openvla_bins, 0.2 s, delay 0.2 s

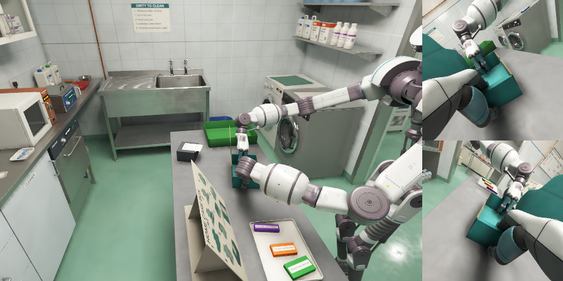R 185 128 1440, -5 92 39, -13 38 -92, 4, tips 22 50 151, 30 73 153, 7 75 154. L 165 234 1253, -4 81 58, -1 58 -81, 9, tips 22 -46 150, 30 -74 152, 6 -76 152. Base. Camera 843, 1 -87 -50

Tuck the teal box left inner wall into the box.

128 128 128 128 128 128 0 128 128 128 128 128 128 128 128 128 128 128 127 128 128 128 0 127 127 128 127 131 128 128 130 128 128 128 128
